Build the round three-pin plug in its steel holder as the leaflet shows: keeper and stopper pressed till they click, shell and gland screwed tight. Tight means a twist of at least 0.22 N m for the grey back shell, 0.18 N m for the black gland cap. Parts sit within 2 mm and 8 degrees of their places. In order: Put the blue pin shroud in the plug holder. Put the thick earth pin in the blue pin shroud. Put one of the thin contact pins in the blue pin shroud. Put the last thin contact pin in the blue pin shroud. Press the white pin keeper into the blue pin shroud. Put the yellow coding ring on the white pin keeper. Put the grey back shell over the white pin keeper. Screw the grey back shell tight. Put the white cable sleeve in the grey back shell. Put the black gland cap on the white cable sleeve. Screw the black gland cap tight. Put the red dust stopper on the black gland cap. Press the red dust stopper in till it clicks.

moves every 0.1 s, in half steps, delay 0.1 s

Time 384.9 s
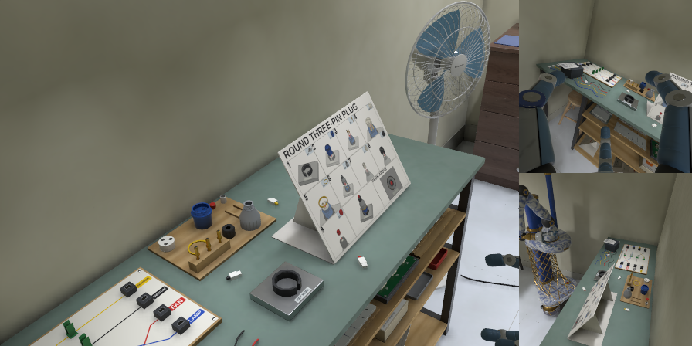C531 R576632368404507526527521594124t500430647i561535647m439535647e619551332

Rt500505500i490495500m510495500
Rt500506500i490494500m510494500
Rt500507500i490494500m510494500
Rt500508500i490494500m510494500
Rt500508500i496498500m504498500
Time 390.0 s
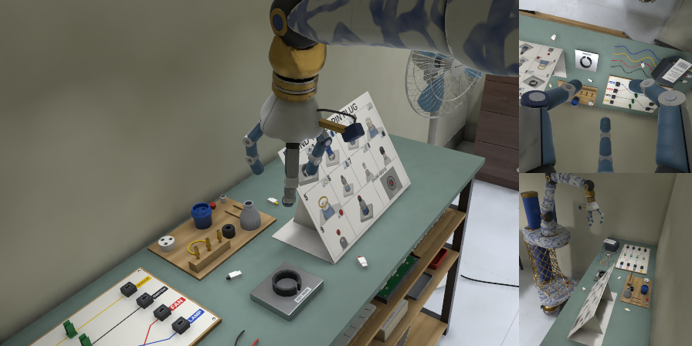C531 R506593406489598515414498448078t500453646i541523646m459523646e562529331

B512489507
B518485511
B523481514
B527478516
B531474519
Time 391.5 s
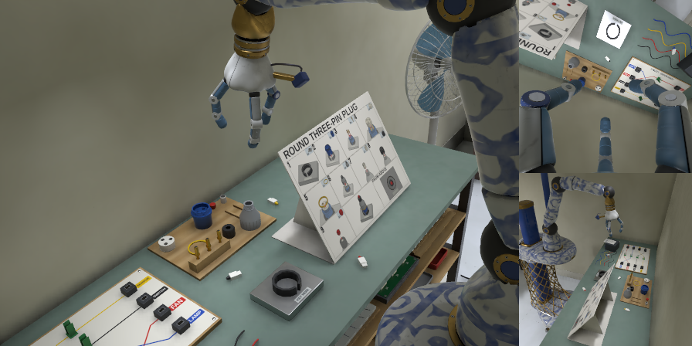C531 R488593455485598512429498430078t500453646i541523646m459523646e561529393

B542465526
B539467524
B536470522
B533473520
B529476517
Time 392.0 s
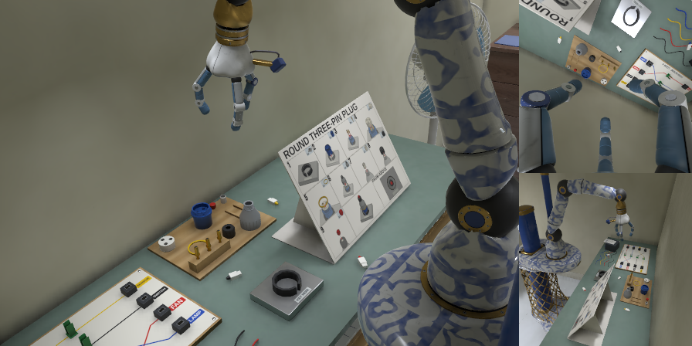C531 R478593474484598511435498424078t500453646i541523646m459523646e556529419

B524480514
B519484512
B514488509
B509492505
hold
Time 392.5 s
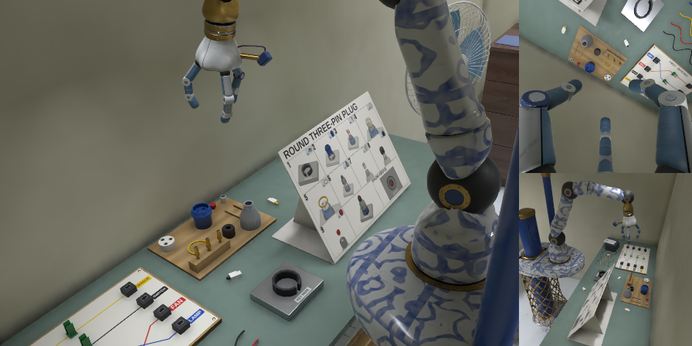C531 R473593482484598510439498421078t500453646i541523646m459523646e553529433

hold
hold
hold
hold
hold
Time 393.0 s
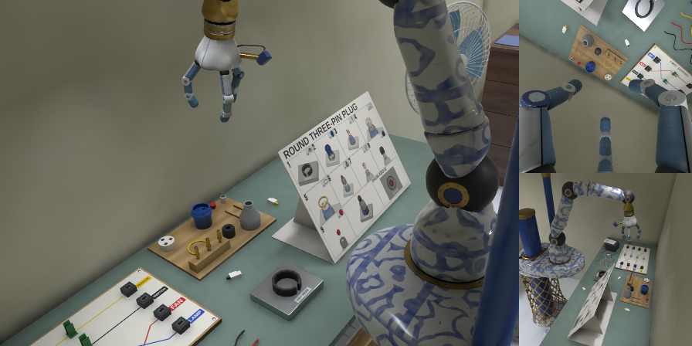C531 R473593483484598510439498421078t500453646i541523646m459523646e552529434

R500526500
R500558500
R500590500497502497500
R500610500497502494500
R499622501497504494500
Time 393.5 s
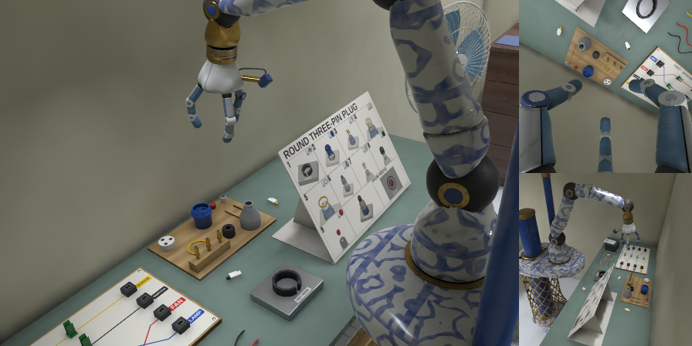C531 R473608483486599509438498421078t500453646i541523646m459523646e551530435

R500626500496504496500
R500626500495504494500
R499624501496504493500
R496624504497504494500
R489618515496504496500
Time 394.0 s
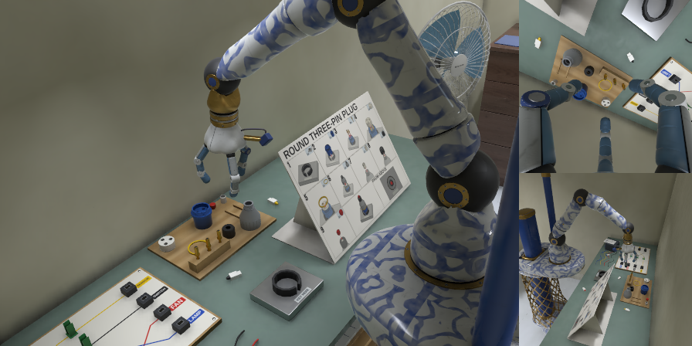C531 R472643483492600505435499424078t500453646i541523646m459523646e539537443

R466584546496504496500
R440548577496502496500
R427520595496504496500
R423506600497504494500
R430512592499502496500
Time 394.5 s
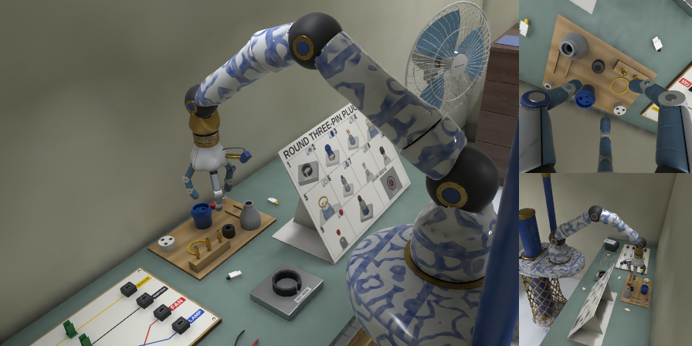C531 R459659500498600501433500426078t500453646i541523646m459523646e522557457

R437524580499502499500
R462536550
R486548520
R498534504
hold
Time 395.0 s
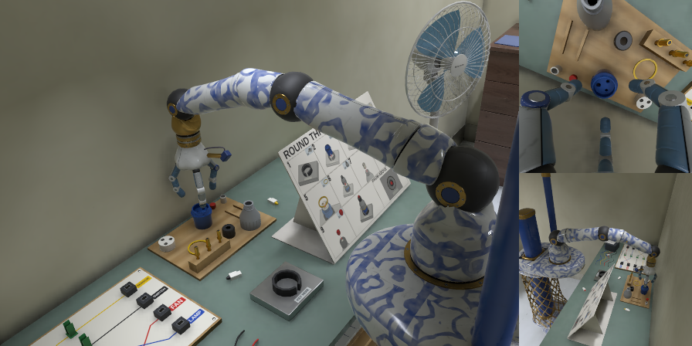C531 R449669514501600499432500427078t500453646i541523646m459523646e512586467

R500500500
hold
hold
hold
hold
R499508501t500504500i496498500m504498500
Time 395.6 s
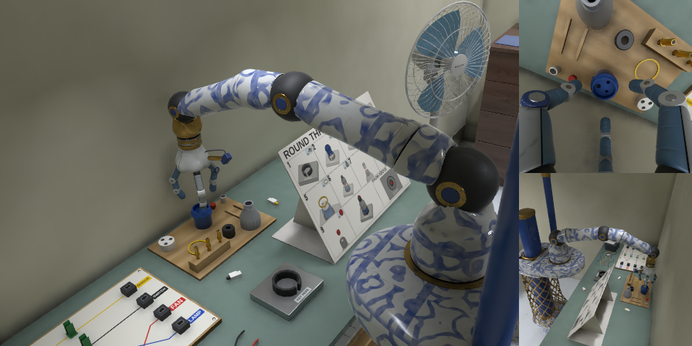C531 R449669514500600500432500427078t500453646i541523646m459523646e512586467

R498516504t500505500
R498524504t500505500i496498500m504498500
R498528504t500505500i496498500m504498500
R499530501t500505500i496498500m504498500
R500528500t500505500i496498500m504498500
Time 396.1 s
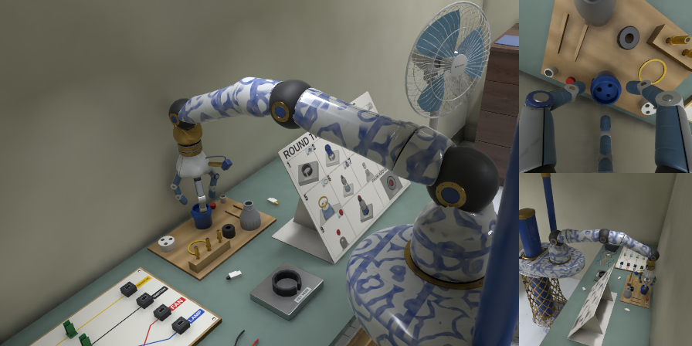C531 R448675515500600500432500427067t500459647i536521647m464521647e512590468

R500518500t500505500i496498500m504498500
R500510500t500505500i496497500m504497500
Rt500505500i496497500m504497500
Rt500505500i496497500m504497500
Rt500505500i496498500m504498500
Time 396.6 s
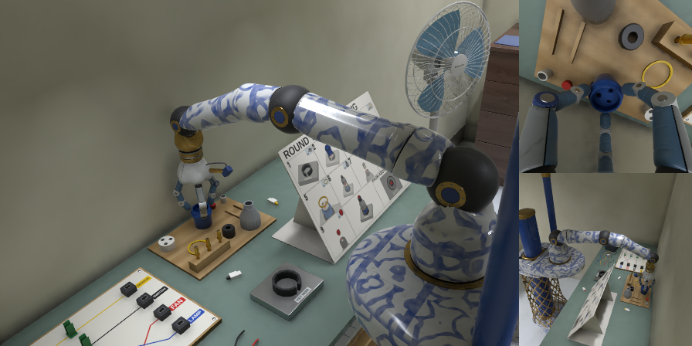C531 R448679515500600500432500427053t500467647i530517647m470517647e511593468

Rt500505500i496498500m504498500
Rt500505500i496498500m504498500
Rt500499500i499500500m504498500
Rt500504499i495497499m505498499
Rt500510496i487492495m512493495
Rt500517493i480488491m519489491
Rt500517493i479488490m520488490
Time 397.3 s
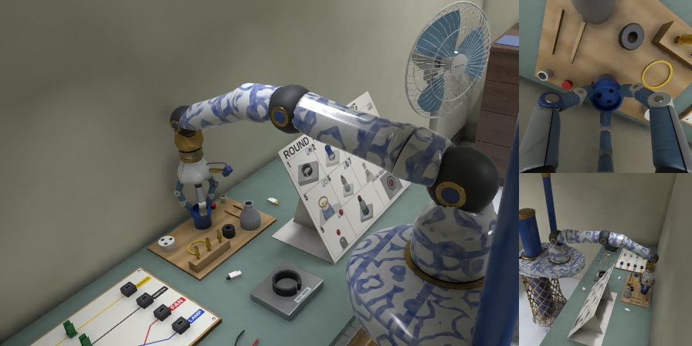C531 R448679515500600500432500427043t500472647i527516647m474515647e511593468

Rm519489491
hold
Ri480487491
R500494500
R501472499500502500500
R504446496500508500500
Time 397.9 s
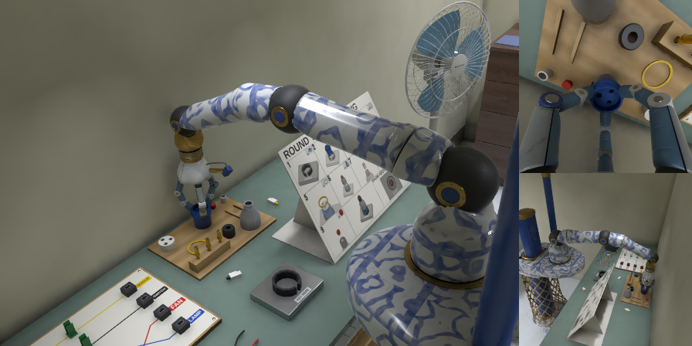C531 R448678515500600500432500427042t500473646i526516646m475514646e511593468

R517420480500524500500
R532406461500544500500
R553422436500562500500e530368444
R568450418497574500500e535374428
R578474407497578500500e540392427
